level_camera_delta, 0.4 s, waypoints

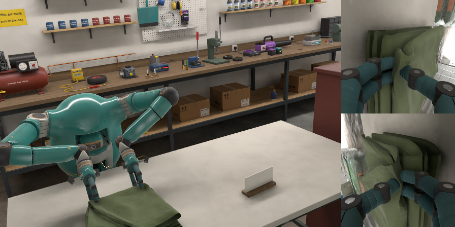R -355 710 1057, 36 57 -74, -25 82 51, 0, tips 0 -6 142, 12 10 145, -12 10 145. L -184 715 1142, 35 57 -74, 25 -82 -52, 3, tips 0 10 144, 12 -11 145, -12 -10 145. Base. Camera 781, -3 33 94, 100 8 0

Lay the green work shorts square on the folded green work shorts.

R497504505500500500500t500522486i500481491m500480490 L498506506501500500497t500474485i500519491m500519490 B500500500
